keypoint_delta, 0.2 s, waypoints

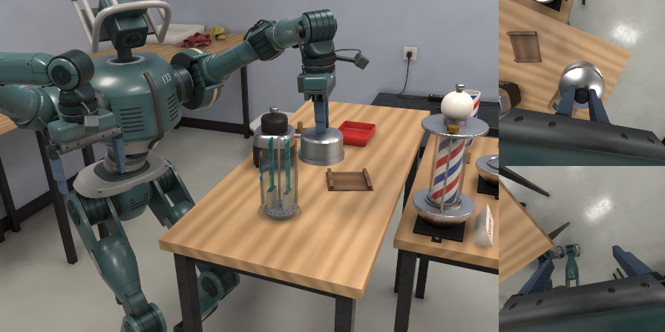R -319 415 848, 0 100 0, -72 0 -69, 110. L 141 387 999, 6 100 -2, -31 0 -95, 24. Base. Camera 644, -2 43 90, 100 4 0

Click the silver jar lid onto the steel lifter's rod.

R500500500 L451443535508500524493499478 B500500500
